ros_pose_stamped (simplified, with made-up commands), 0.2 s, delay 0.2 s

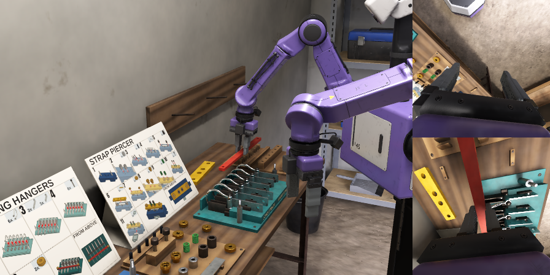R 396 -419 129, 5 -5 -100, -75 65 -8, 22. L 480 284 261, 0 0 -100, 0 100 0, 94. Base. Camera 926 1198 759, -22 -92 -32, -97 24 -2
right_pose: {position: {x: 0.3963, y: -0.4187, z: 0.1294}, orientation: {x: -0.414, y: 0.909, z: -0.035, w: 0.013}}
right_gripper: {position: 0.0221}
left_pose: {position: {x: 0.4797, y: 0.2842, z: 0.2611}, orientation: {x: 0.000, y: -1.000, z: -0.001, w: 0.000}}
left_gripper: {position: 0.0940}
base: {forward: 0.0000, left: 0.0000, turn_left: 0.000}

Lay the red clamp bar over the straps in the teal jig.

right_pose: {position: {x: 0.3954, y: -0.3002, z: 0.1315}, orientation: {x: -0.415, y: 0.909, z: -0.030, w: 0.010}}
right_gripper: {position: 0.0123}
left_pose: {position: {x: 0.4793, y: 0.2843, z: 0.2613}, orientation: {x: 0.000, y: -1.000, z: 0.000, w: 0.000}}
